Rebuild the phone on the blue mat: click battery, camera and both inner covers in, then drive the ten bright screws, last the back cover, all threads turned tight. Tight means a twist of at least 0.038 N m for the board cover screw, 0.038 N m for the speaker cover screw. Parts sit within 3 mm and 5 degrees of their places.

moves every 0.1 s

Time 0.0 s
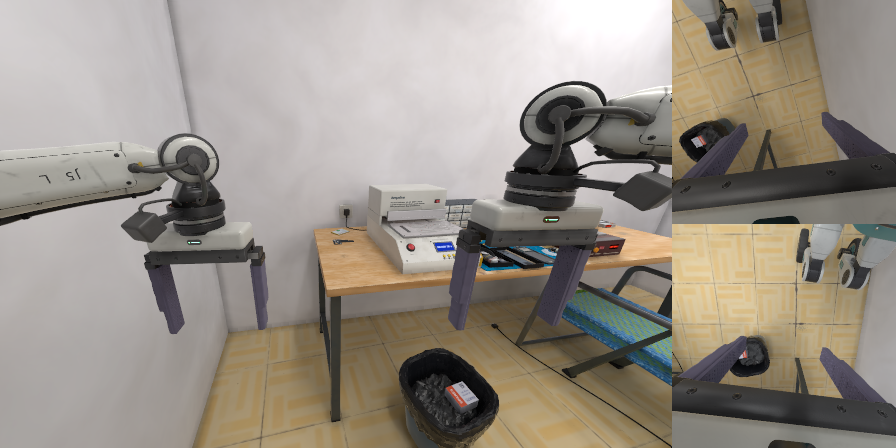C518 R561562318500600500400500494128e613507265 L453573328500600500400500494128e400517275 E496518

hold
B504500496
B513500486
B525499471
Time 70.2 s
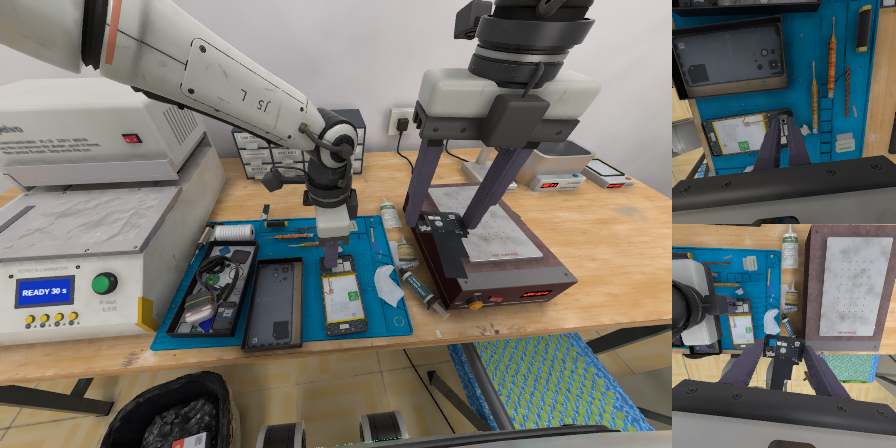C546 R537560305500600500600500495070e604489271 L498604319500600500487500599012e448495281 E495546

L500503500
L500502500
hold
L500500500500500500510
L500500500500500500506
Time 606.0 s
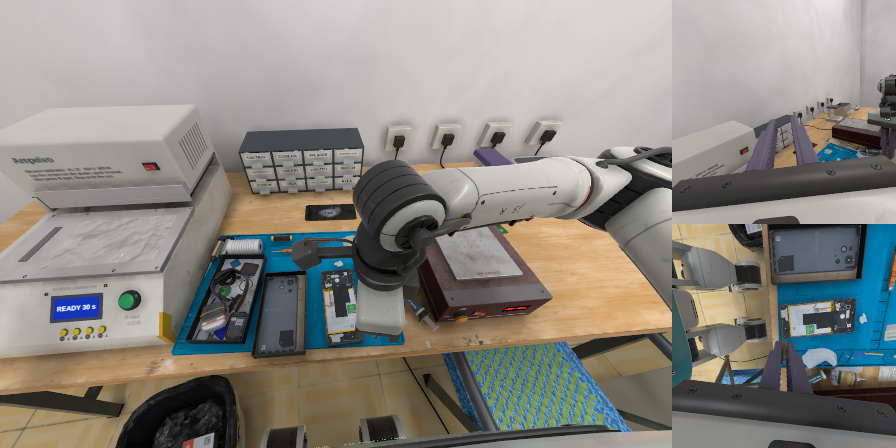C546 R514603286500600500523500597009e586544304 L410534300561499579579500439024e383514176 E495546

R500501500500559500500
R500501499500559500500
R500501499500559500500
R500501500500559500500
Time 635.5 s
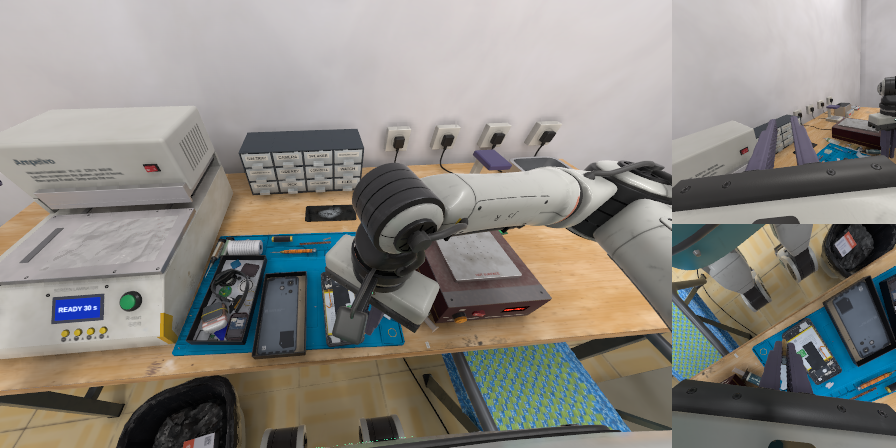C546 R514603286500600500413500549009e586549304 L410535300561499579579500439024e382514176 E495546

R499500500500442500500
R499500499500442500500
R499500500500441499500
R500500500500441499500
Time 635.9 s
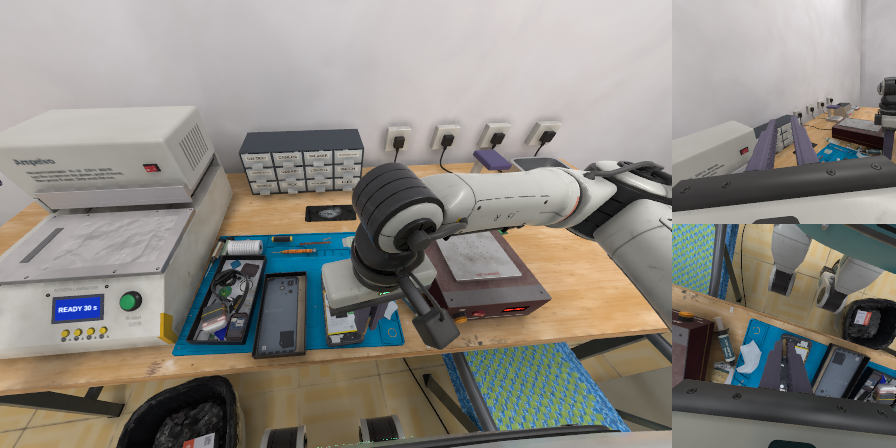C546 R513603286500600500407500463009e585549304 L410535300561499579579500439024e382514176 E495546

R500500500500446500500
R500501499500467500500
R501503499500492500500
R501503500500522500500
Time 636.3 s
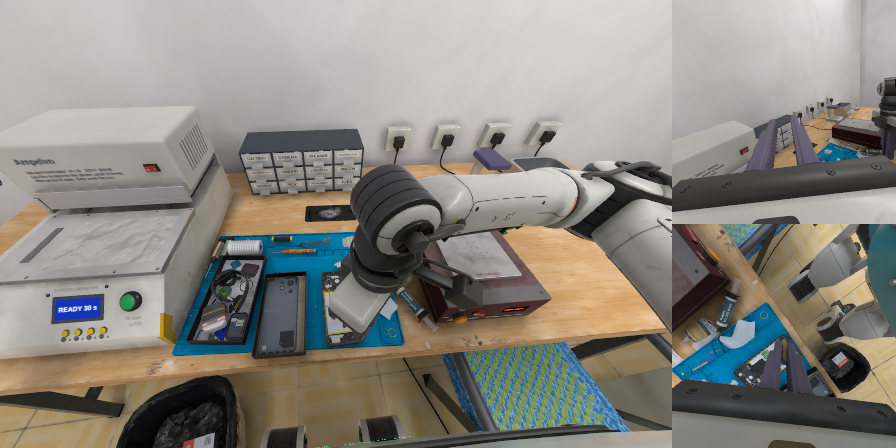C546 R513604286500600500436500423009e585549304 L410535300561499579579500439024e382514176 E495546

R501502501500547500500
R501502500500558500500
R501502500500559500500e501499500
R501502500500559500500
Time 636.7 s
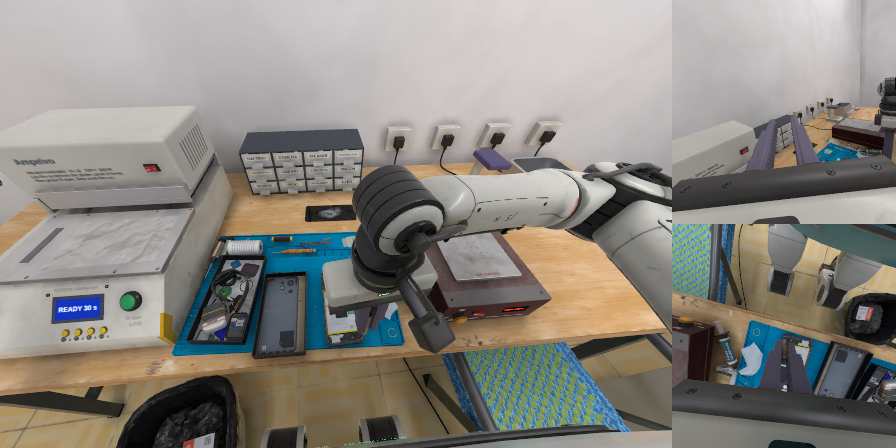C546 R514604286500600500400500490009e586549304 L410535300561499579579500439024e382514176 E495546

R501502500500560500500
R500502500500560500500
R500502500499559500500
R500502500499559500500
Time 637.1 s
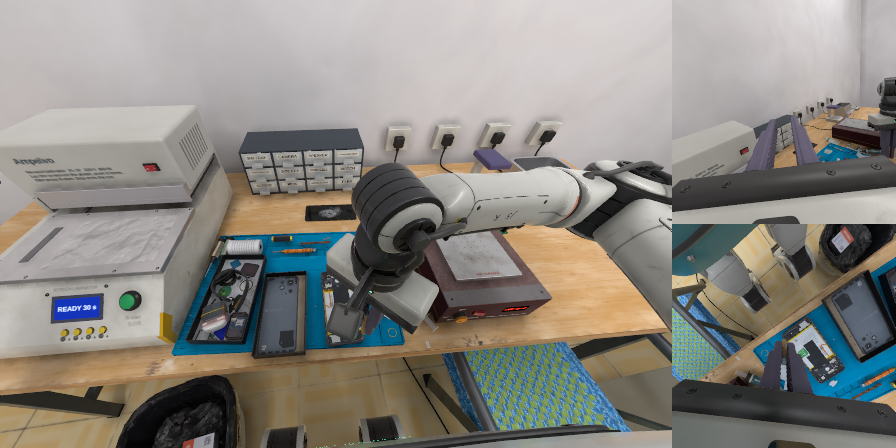C546 R514603286500600500430500571009e586549304 L410535300561499579579500439024e382514176 E495546

R501502499500560500500
R501502499500560500500
R500502499500560500500
R500502499500560500500e500498500
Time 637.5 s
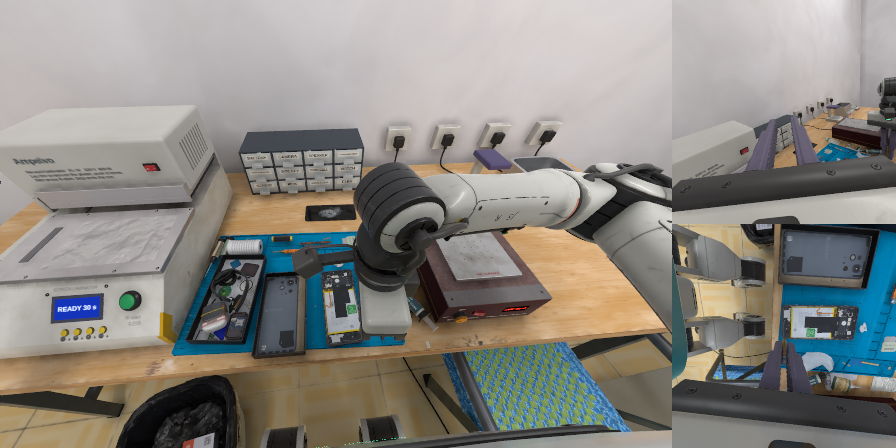C546 R514603286500600500511500599009e586549303 L410535300561499579579500439024e382514176 E495546

R500502499500559500500e503485501
R500502499500559500500
R500502500500560500500
R500502500500560500500
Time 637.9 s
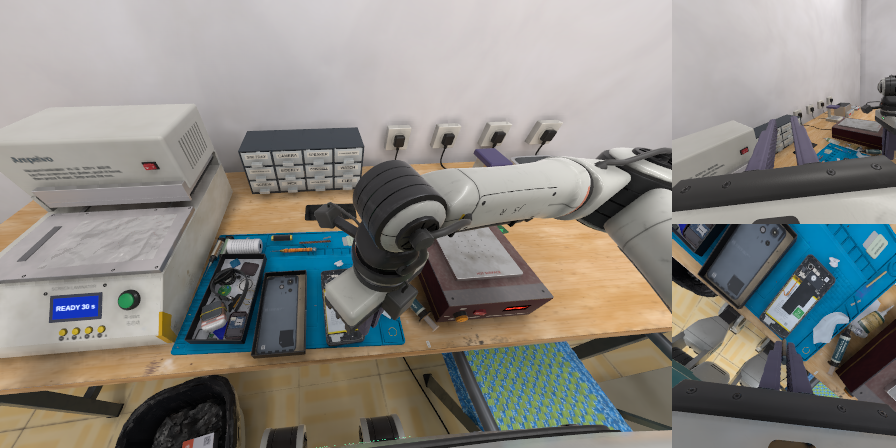C546 R514603286500600500584500554009e586545304 L410534300561499579579500439024e383514176 E495546

R500502500500560500500
R500502500500560500500
R500502500500559500500
R500502500500559500500
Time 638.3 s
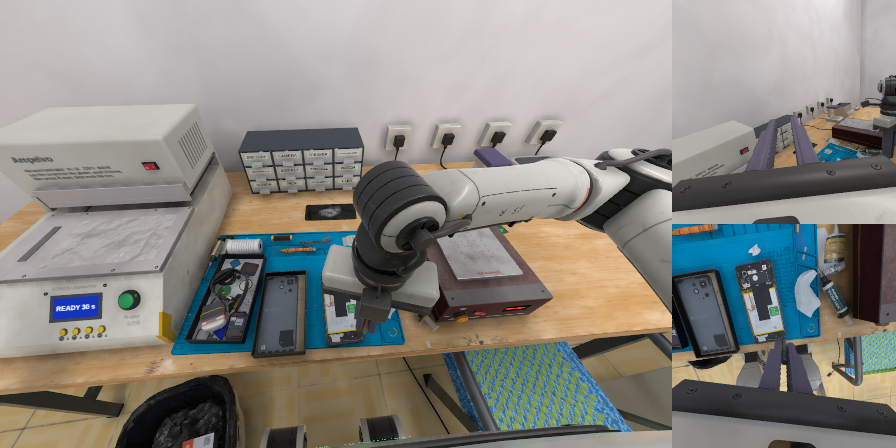C546 R514603286500600500595500468009e586545304 L410534300561499579579500439024e383514176 E495546

R500502500500556500500
R500502499499535500500
R500502499499513500500
hold
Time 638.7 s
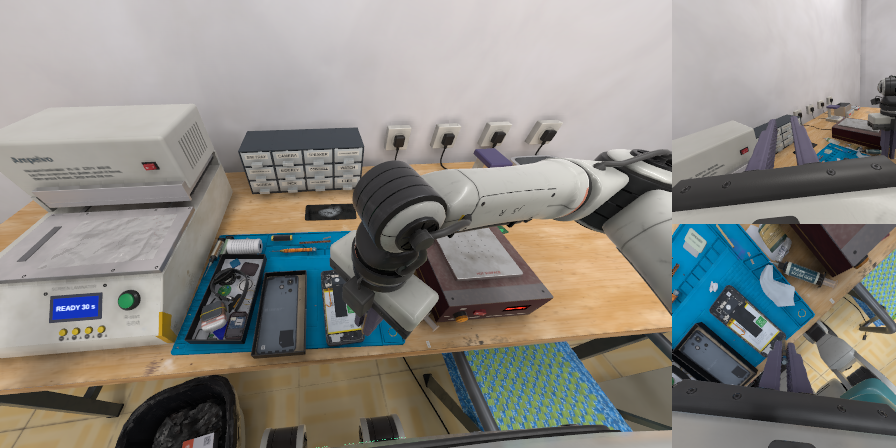C546 R513603286500600500567500425009e586545304 L410534300561499579579500439024e383514176 E495546

hold
hold
R500499499500493500500
R499496500500484500500
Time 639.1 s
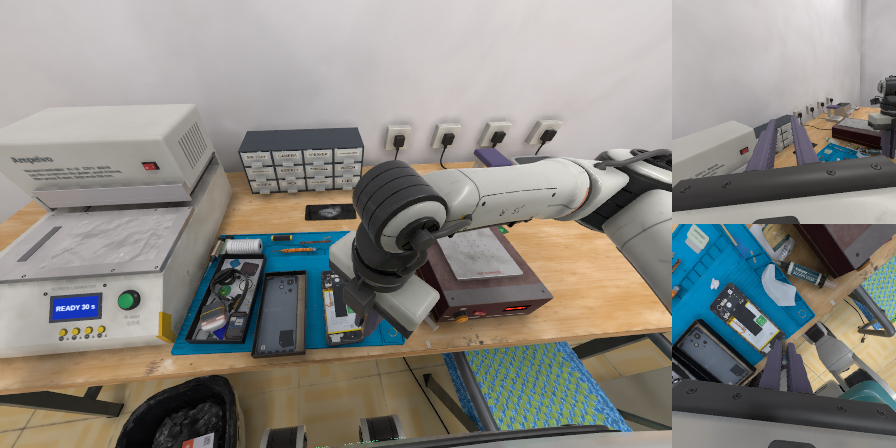C546 R513602285500600500572500430009e586545304 L410534300561499579579500439024e383514176 E495546

R496491503500475500500e495492501
R492488507500467500500
R487492510500458500500
R485497511500450500500
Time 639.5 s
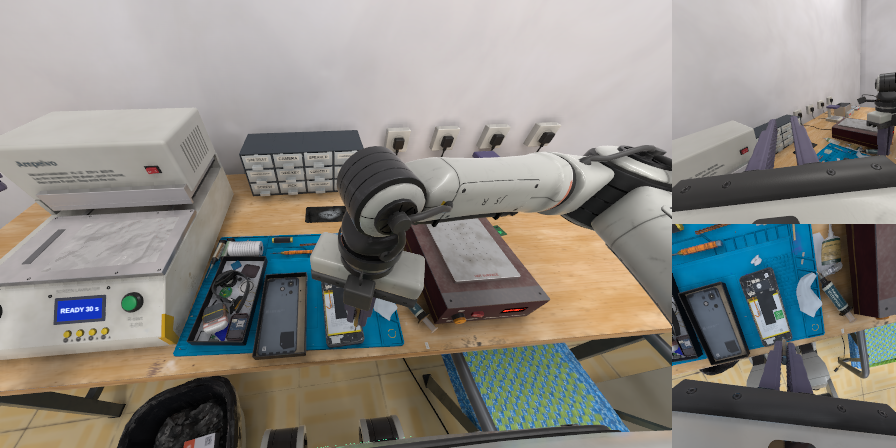C546 R509601289500600500598500479009e583545305 L410536300561499579579500439024e382515176 E495546

R484499512500446500500
R483500513500445500500
R483500513500445501500
R484500513501445501500
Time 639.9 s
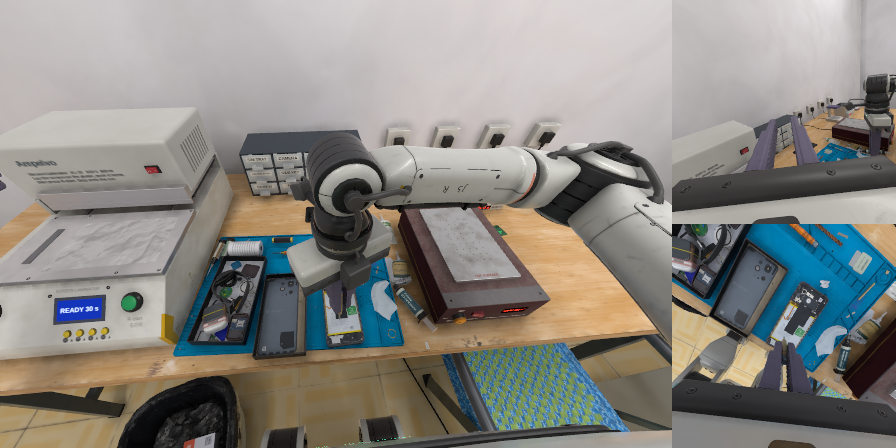C546 R502601294500600499581500558009e576545306 L410536300561499579579500439024e382514176 E495546

R484500513501446501500
R484500513500446500500
R483500513500445500500
R484500512500447501500
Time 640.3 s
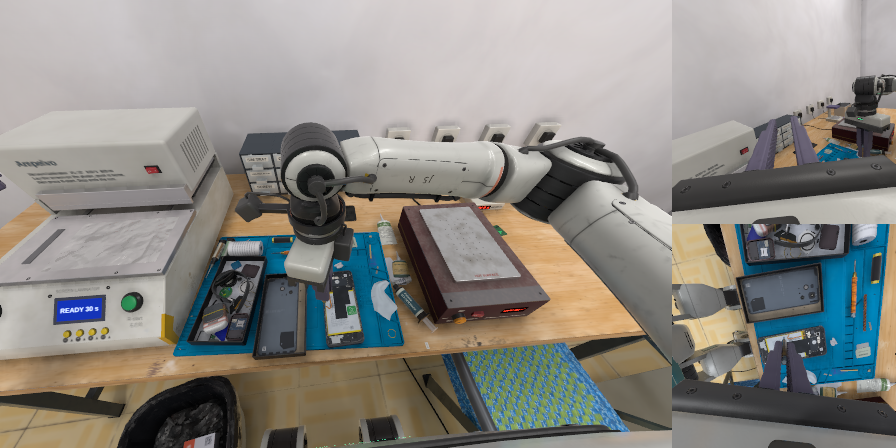C546 R494601300501600499512500599009e569544307 L410536300561499579579500439024e382514176 E495546

R487502510500455501500
R490505508501465500500
R494507504501480500500
R498506501
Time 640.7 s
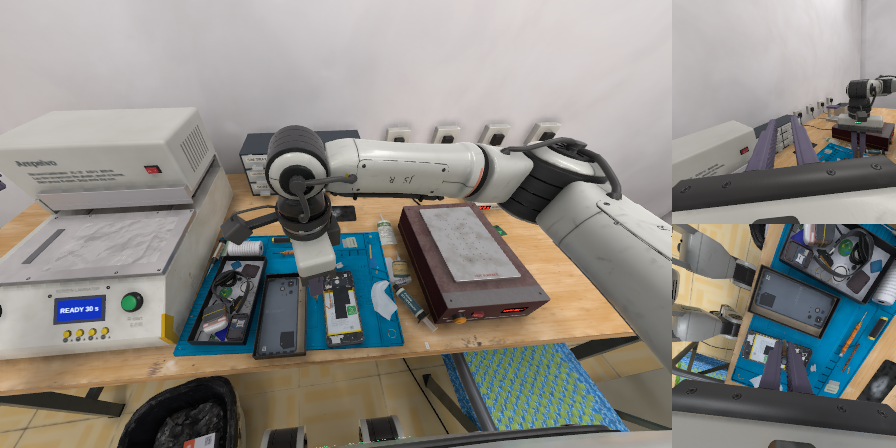C546 R491603303500600500470500595009e565544308 L410536300561499579579500439024e382514176 E495546

R500504500
hold
R500500500
hold
R500500500
R499503499
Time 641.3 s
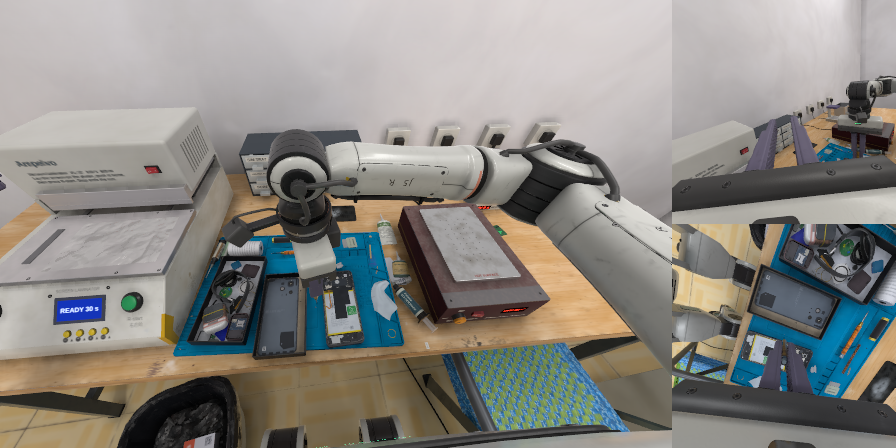C546 R491604303500600500470500595009e565545308 L410536300561499579579500439024e382514176 E495546

R498507498
R499506499
R500503500
R500502500
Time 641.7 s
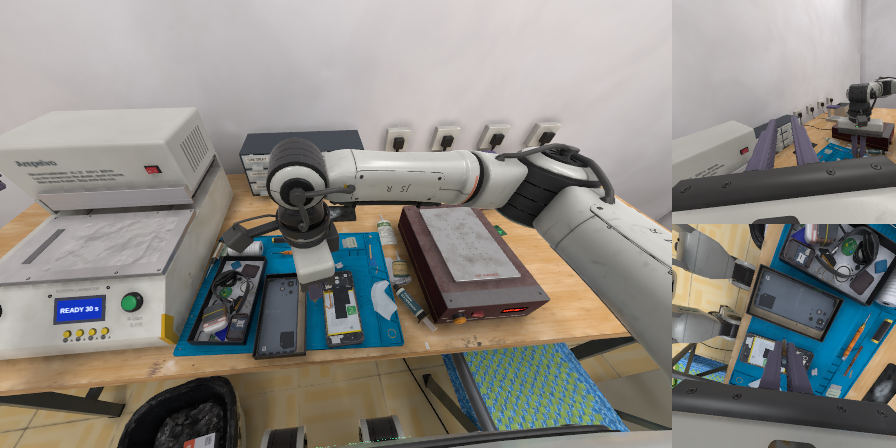C546 R490606302500600500470500595009e565546307 L410536300561499579579500439024e382514176 E495546

hold
hold
hold
R500497500
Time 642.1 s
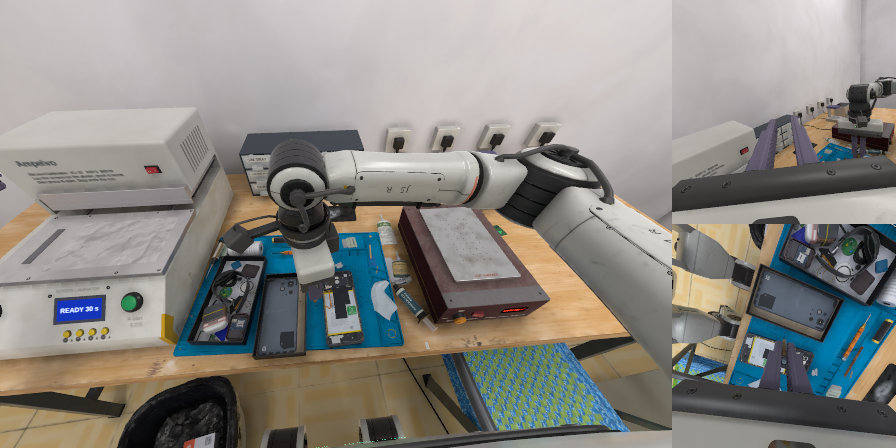C546 R490606302500600500470500595009e565546307 L410536300561499579579500439024e382514176 E495546

R500493500
R500493500
R500495500
R500497500
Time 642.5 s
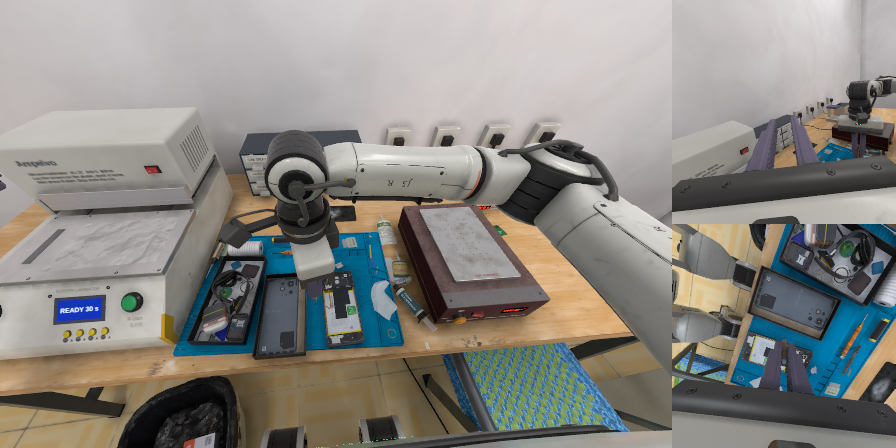C546 R490603302500600500470500595009e565545308 L410536300561499579579500439024e382514176 E495546

hold
hold
R504495496500483500500
R509491492500464500500
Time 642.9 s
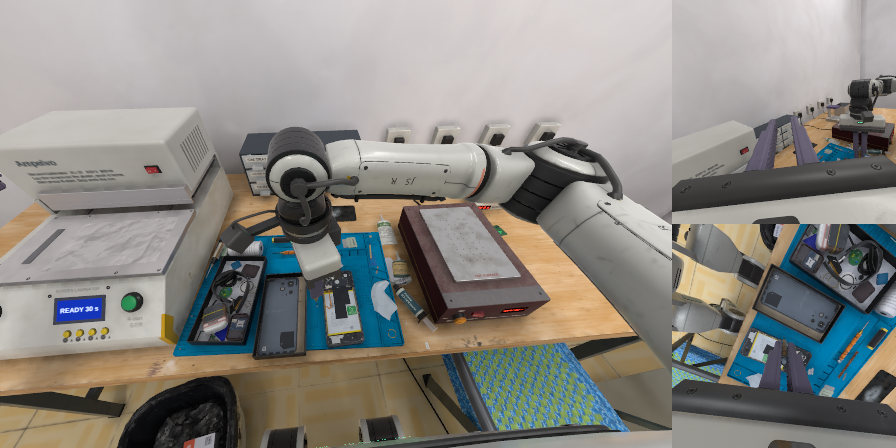C546 R492602301500600501453500588009e565544308 L410536300561499579579500439024e382514176 E495546

R512493489500454500500
R514498487499449500500
R514500486499446499500
R514500486500445499500
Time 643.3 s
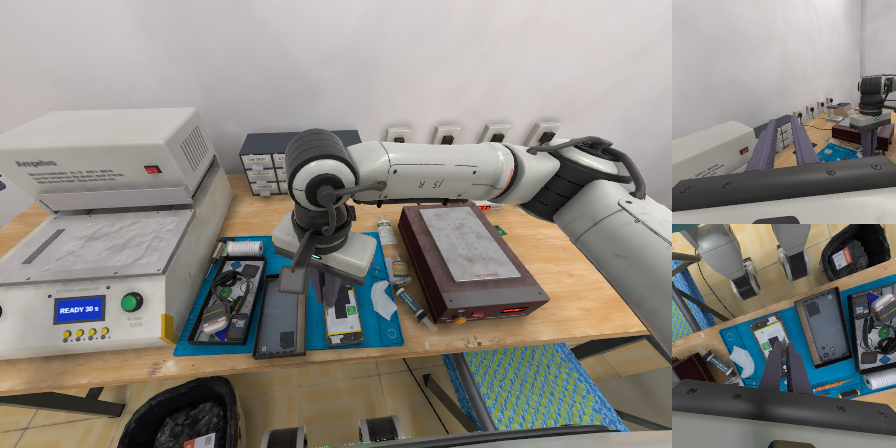C546 R497601295500600500404500529009e570544307 L410536300561499579579500439024e382514176 E495546

R514500486500446500500
R513500486500446500500
R513500486500446499500
R513500486500447499500
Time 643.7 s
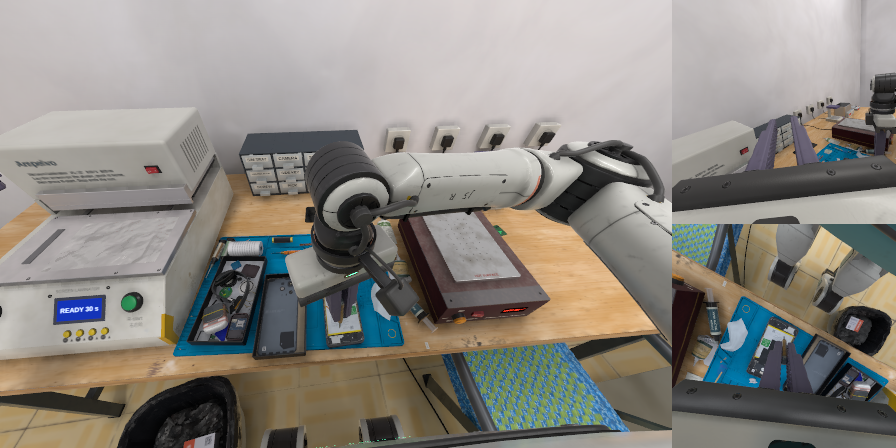C546 R503601289500600501414500449009e575544306 L410536300561499579579500439024e382514176 E495546

R512500488500453499500
R510501490500461499500
R506502494499476500500
R502503498499491500500
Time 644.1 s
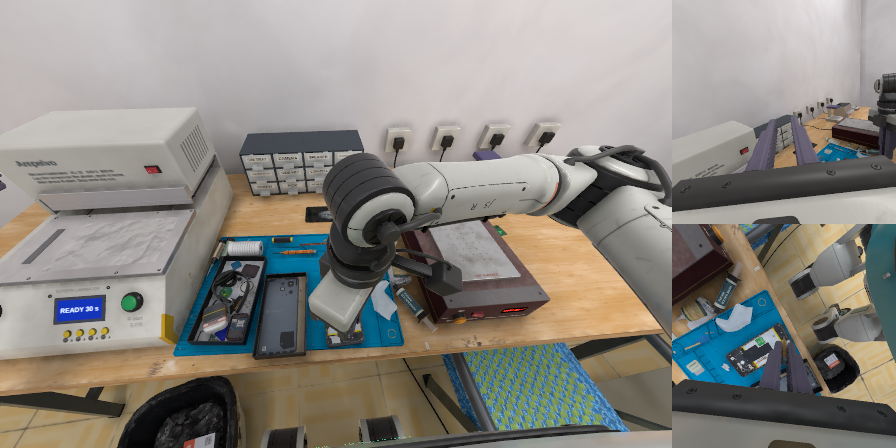C546 R507601286500600500447500415009e579545306 L410536300561499579579500439024e382514176 E495546

R500502499500498500500
R500501500
hold
hold
R501503499
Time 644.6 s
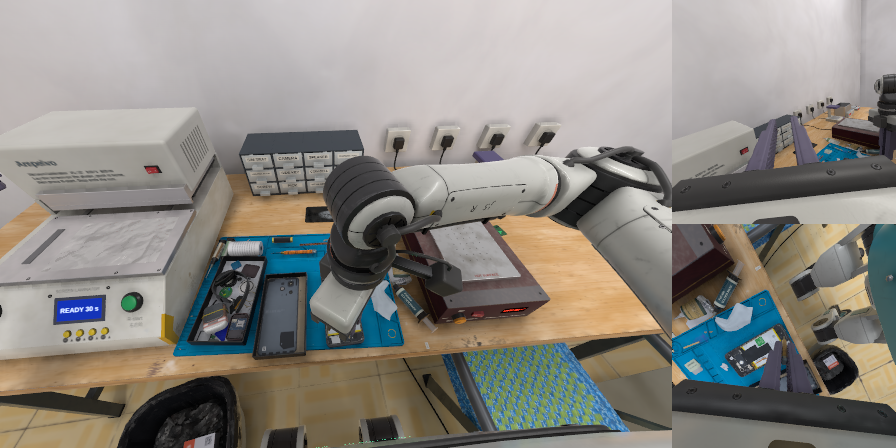C546 R507602286500600500448500415009e579545306 L410536300561499579579500439024e382514176 E495546

R502506499
R502506500
R501504500
R500502500
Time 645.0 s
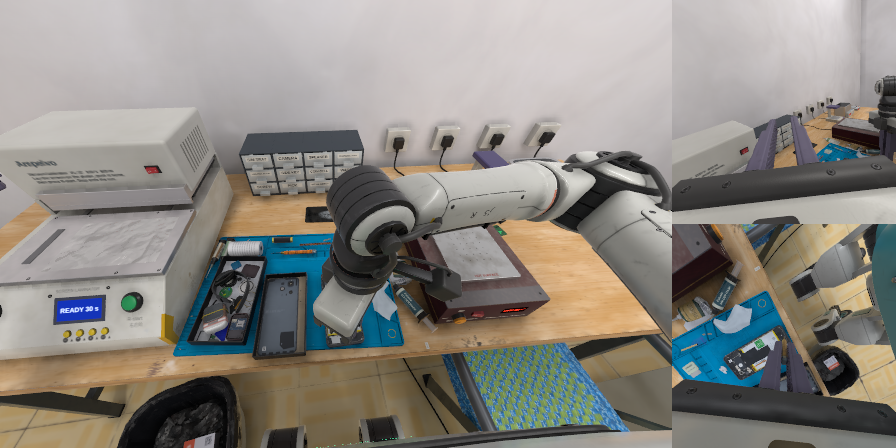C546 R508604285500600500448500415009e580547305 L410536300561499579579500439024e382514176 E495546

hold
hold
R500501500
hold
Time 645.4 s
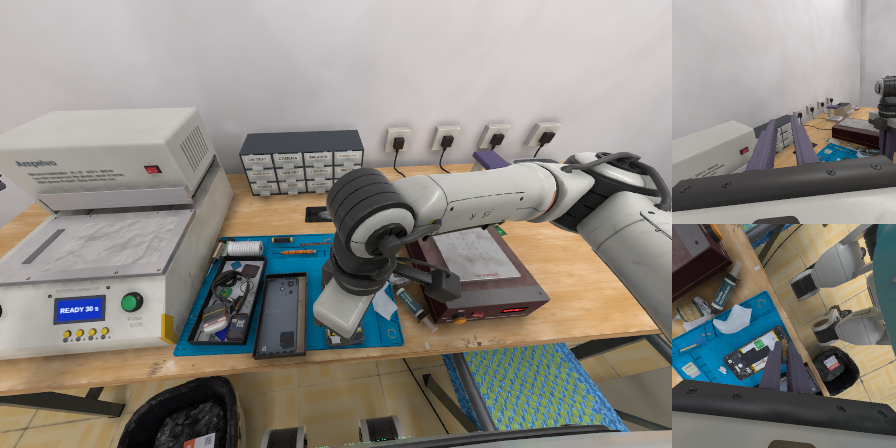C546 R508604285500600500448500415009e580547305 L410536300561499579579500439024e382514176 E495546

R500501500
R500501500500504500500
R500501500500525500500
R500501500500547500500
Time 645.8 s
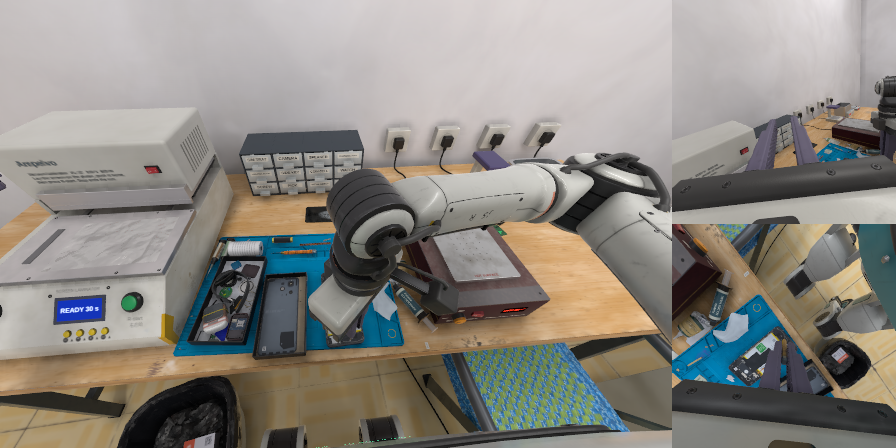C546 R508605285500600500435500424009e580547305 L410536300561499579579500439024e382514176 E495546

R501501500500556500500
R501502501500558500500
R501502501500559500500
R501501500500560500500
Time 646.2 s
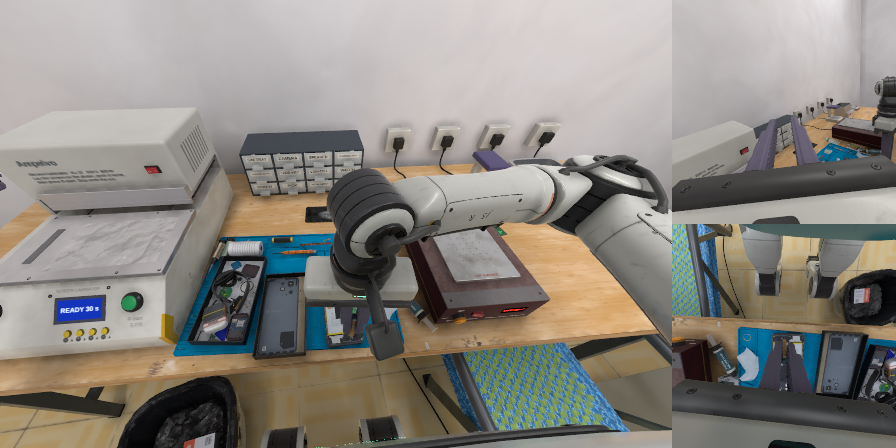C546 R508605286500600500401500512009e580548305 L410536300561499579579500439024e382514176 E495546

R501501500500559500500
R501502500500559500500
R501501500500559500500
R501501500500559500500
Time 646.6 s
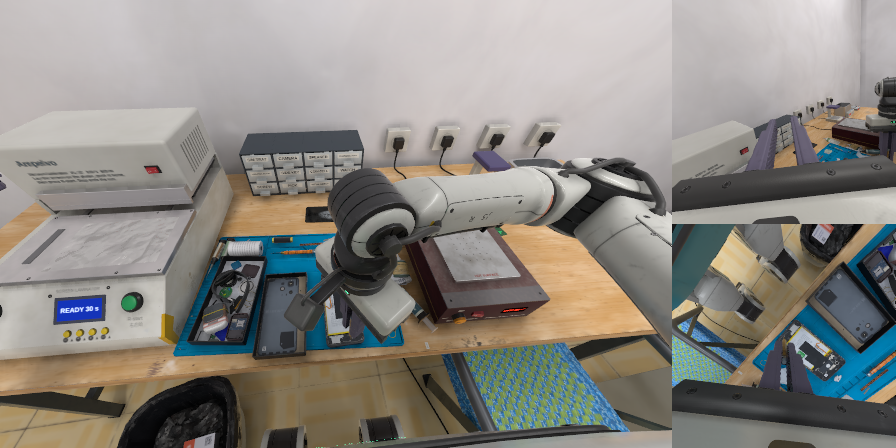C546 R508605285500600500447500585009e580549305 L410536300561499579579500439024e382514176 E495546

R501501500500559500500
R500501500500558500500
R500501500500558500500
R500501500500559500500
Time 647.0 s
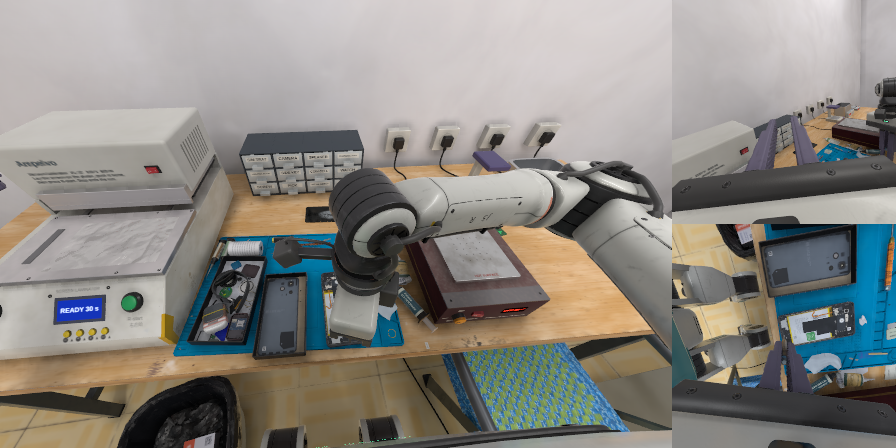C546 R508605285500600499533501594009e580550305 L410536300561499579579500439024e382514176 E495546

R500501500500559500500
R500501500500558500500
R500501500500558499500e500498501
R500501500500559499500e500485502
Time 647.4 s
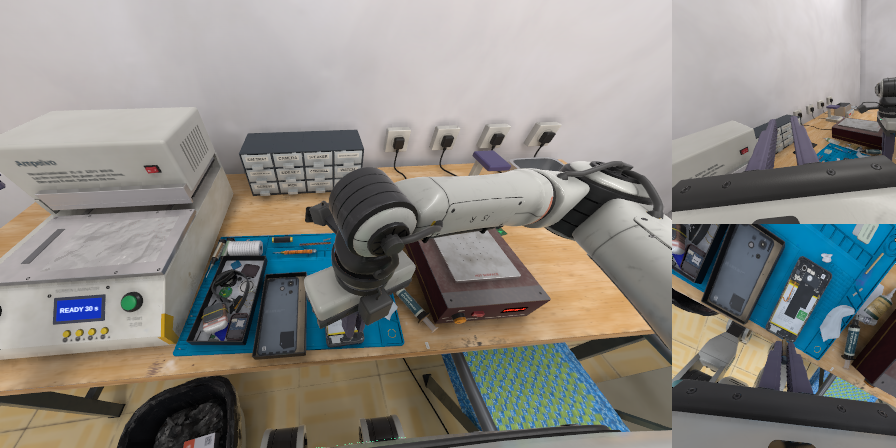C546 R508604285500600499594500534009e580550305 L410536300561499579579500439024e382514176 E495546

R500501500500559500500
R500501500500559500500
R499501500500559500500
R499501500500554499500
